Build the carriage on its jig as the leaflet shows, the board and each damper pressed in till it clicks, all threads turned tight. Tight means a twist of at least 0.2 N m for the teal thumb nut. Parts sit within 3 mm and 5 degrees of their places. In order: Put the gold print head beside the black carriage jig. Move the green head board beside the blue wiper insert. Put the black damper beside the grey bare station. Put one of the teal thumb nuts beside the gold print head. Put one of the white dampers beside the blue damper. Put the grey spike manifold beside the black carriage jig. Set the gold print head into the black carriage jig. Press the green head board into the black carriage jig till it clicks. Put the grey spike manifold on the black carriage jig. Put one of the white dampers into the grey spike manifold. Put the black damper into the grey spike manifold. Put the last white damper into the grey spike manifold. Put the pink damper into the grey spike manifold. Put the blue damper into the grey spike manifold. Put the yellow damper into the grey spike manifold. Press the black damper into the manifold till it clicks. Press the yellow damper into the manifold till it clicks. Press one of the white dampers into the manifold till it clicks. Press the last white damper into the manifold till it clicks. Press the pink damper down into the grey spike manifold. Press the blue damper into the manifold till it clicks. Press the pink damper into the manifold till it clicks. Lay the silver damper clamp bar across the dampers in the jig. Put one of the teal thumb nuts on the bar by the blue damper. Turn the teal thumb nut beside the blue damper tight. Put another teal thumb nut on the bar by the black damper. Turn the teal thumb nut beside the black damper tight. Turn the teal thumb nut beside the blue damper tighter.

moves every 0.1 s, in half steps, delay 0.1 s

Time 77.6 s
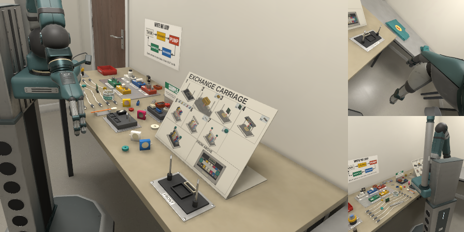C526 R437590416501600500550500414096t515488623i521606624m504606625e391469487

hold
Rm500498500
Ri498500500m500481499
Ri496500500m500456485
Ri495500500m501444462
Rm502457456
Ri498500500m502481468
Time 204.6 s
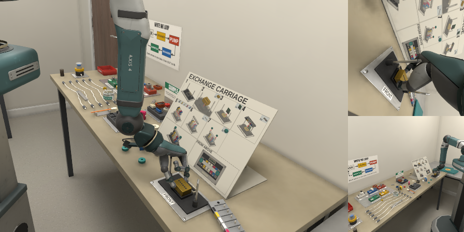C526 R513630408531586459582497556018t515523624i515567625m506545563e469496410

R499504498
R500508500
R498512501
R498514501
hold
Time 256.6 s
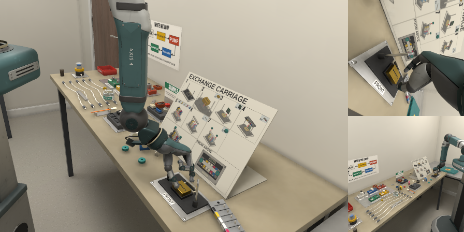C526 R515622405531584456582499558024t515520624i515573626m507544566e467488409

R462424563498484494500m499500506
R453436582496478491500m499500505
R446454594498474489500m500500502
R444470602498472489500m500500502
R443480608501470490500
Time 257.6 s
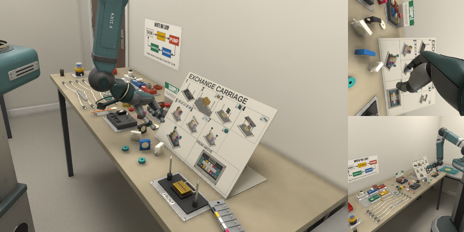C526 R490604456560577480544489589024t515520624i515574626m506544574e454476443

R452506614506472498500
R452506614506474501500
R453508616505476504500
R455510615504478507500
R456510616505478508500
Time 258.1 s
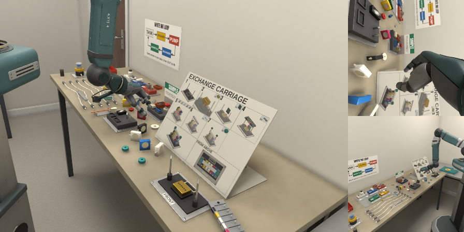C526 R479606484562578496524485596024t515520624i515574626m506544574e446478457

R456508616504480509500
R456510616503482512500
R457512615503486515500
R457512615501488516500
R457512615499490517500
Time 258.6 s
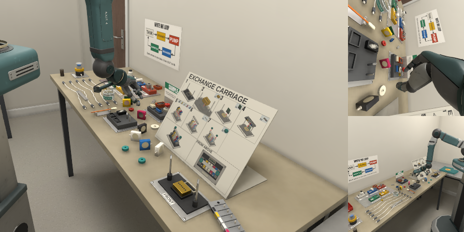C526 R468609515553585507510485598024t515520624i515574626m506544574e434479470

R456512616497492518500
R456514616496494519500
R456516616494496520500
R459518617492498522500
R459520614491500520500
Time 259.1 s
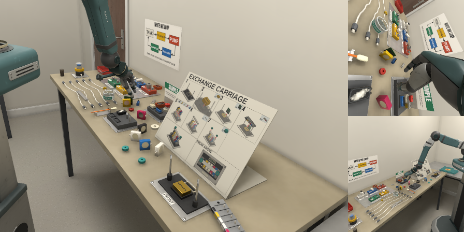C526 R456614549535594505507492599024t515520624i515574626m506544574e422487481

R459524607490500518500
R463530595491502515500
R474534567495502510500
R484534539497502507500
R492522517
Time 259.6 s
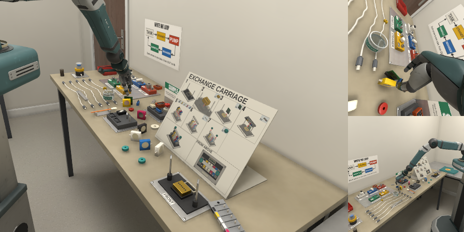C526 R449622569523597498508500600024t515520624i515574626m506544574e417501487

hold
hold
hold
R500504500t500505500i500493500
R501508502
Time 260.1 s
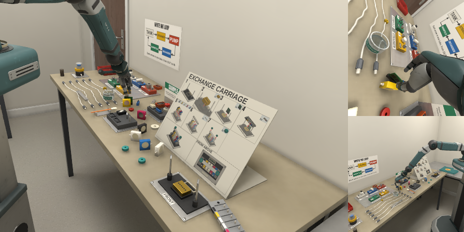C526 R448623570522598498508500600024t515520624i515574626m506544574e417505488

R501510502t500505500i500493500
R500510500502500499500t500504500i501493500
R499510498t500504500i501493500
R499508498t500504500i501493500
R500508500t500505500i501493500
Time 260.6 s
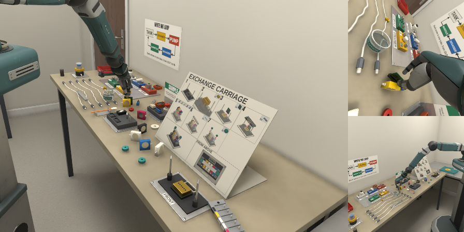C526 R448626571522598499508499600011t515527624i516562626m506544574e417508488

R500508500t500504500i501493500
R500510500t500504500i501493499
R500512500t499504500i500493499
R502514499
R502514499t498501501
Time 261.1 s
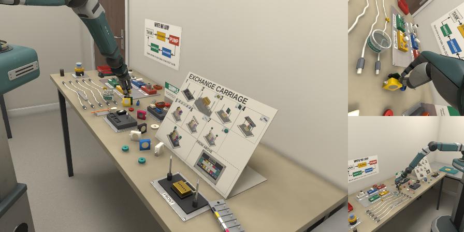C526 R447627571522598499508499600000t517538623i517553626m506544574e417509488

Rt498496501
R502512496t498499500i501494498m500500499
R502512496t499500499i501492497m500500497
hold
Rm500500497
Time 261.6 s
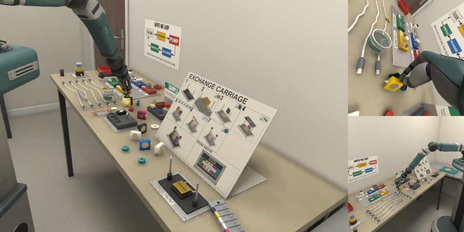C526 R448627571522597499508499600000t517539623i517551625m506544572e417509488

Ri501494498m500500497
Rm500500497
hold
R502510496499498498500m500500497
R500512496498488489500
R498514497498478482500
R498516497499472477500m500501498
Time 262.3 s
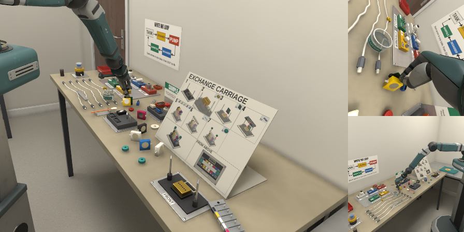C526 R448627571525597500504499600000t517539622i517551625m506544567e417509488

R497514495500470474500
R497514492502470470500
R498510494506470468500
R496508493509470466500t501504499i501495498
R494508494510472467500
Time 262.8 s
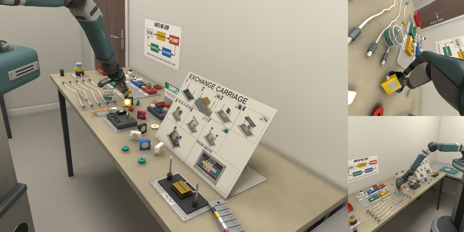C526 R448629571547587511478499597000t516537623i517550625m506545565e415510489

R495508496505482478500
R499506498502494492500
R499504498
R499502498500500500500
R500494500
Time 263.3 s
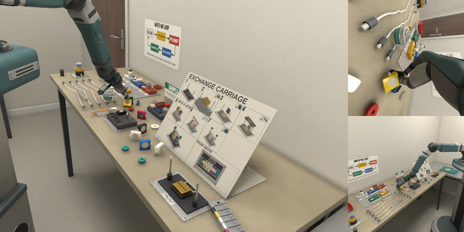C526 R447629570558578522465499594000t516537623i517550625m506545565e414511489

R500484500
R502464499
R504444495
R507426486500502500500t502504499i501496499
R513412472500504500500
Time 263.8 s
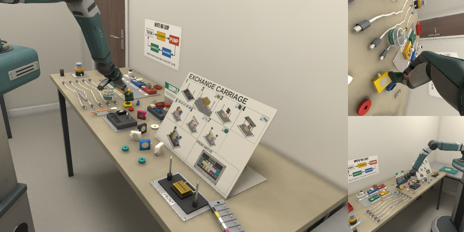C526 R447622570559578522465499594000t516537623i517550625m506545565e414504488

R525414451499508503500
R536424427499512503500
R546446409502516503500
R552468400502518503500
R555484393499520503500
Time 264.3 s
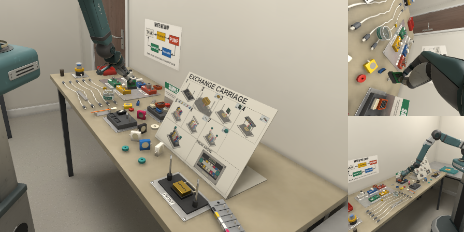C526 R454601555559579518474498596000t517537623i518550625m506545565e417481480

R556492391499522503500
R556496391501522502500
R556500391501522502500
R555504393501524502500
R555506393501524502500
